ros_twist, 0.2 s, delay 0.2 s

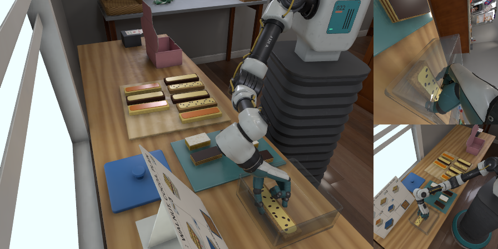R 554 -333 30, 57 9 -81, -29 95 -9, 39, tips 15 10 125, 15 84 125, 6 44 74, -10 40 66, -21 39 59. Base. Camera 988 -589 647, -80 4 -60, 6 100 -1

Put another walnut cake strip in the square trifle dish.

twist: {linear: {x: 0.000, y: 0.007, z: 0.017}, angular: {x: -0.41, y: -0.13, z: 0.01}}
gripper: {position: 0.039}
thumb: {thumb_x: 0.000, thumb_y: 0.000, thumb_z: 0.000}
index: {index_x: 0.000, index_y: 0.000, index_z: 0.000}
middle: {middle_x: 0.000, middle_y: 0.000, middle_z: 0.000}
ring: {ring_x: 0.000, ring_y: 0.000, ring_z: 0.000}
little: {little_x: 0.000, little_y: 0.000, little_z: 0.000}
cmd_vel: {linear: {x: 0.000, y: 0.000}, angular: {z: 0.00}}
